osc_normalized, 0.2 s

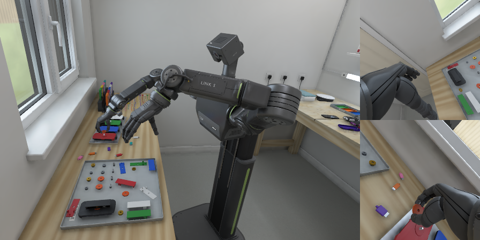R 577 -415 900, -1 0 -100, 100 -3 -1, 21, tips 13 22 104, 20 54 105, 6 57 105, -9 36 47, -18 35 43. L 527 211 1198, 0 0 -100, -100 0 0, 81, tips 13 10 103, 18 -89 104, 3 -90 105, -11 -90 102, -24 -88 86. Base. Camera 692 779 1525, -42 -81 -42, -90 43 8

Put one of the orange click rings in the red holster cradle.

[-0.028, -0.166, -0.068, 0.003, -0.004, -0.044, 0.84, 0.000, 0.000, 0.000, 0.000, 0.000, 0.000, 0.000, 0.000, 0.000, 0.000, 0.000, 0.000, 0.000, 0.000, 0.000, 0.000, 0.000, 0.000, 0.000, 0.000, 0.000, -1.00, 0.000, 0.000, 0.000, 0.000, 0.000, 0.000, 0.000, 0.000, 0.000, 0.000, 0.000, 0.000, 0.000, 0.000, 0.000, 0.000, 0.000, 0.000]
